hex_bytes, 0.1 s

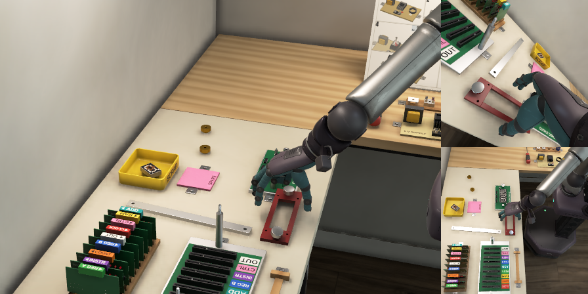R 147 852 1286, 2 100 6, -96 0 27, 88, tips 15 -5 124, 23 98 126, 7 98 125, -10 40 66, -22 39 59. Base. Camera 898, 1 49 87, 100 -2 0

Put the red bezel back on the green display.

8007FA8388008008002E38008288008007E68008007DF800800800800800800800800800800
